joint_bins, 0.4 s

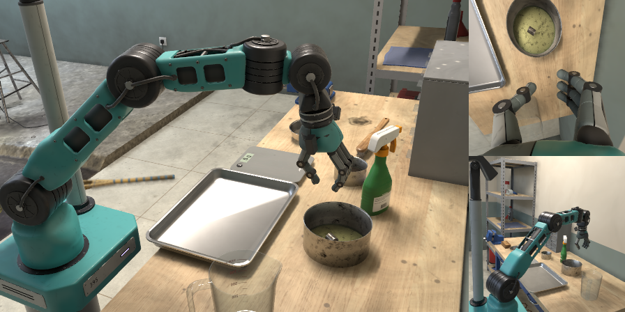R joints -15 40 54 -6 75 24, 619 180 235, 17 8 -98, 98 -5 17, 30, tips 0 -24 121, 19 22 123, 0 22 123, -19 22 123. Camera 811 -592 704, -40 79 -47, 90 43 -4

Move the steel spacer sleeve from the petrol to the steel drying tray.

115 162 102 110 121 222 86 128 118 131 128 134 130 128 134 130 128 134 130
